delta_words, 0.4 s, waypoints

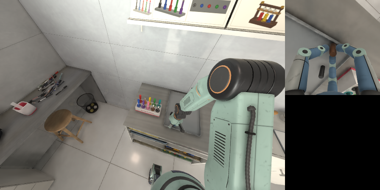R 239 747 276, 0 100 0, -96 0 29, 20, tips 0 -18 146, 16 9 146, -16 9 146. Base. Camera 787, 0 79 61, 100 0 0

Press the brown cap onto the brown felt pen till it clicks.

R down 1 ccw 1 close 20t500506500i494497499m504497499 B500500500
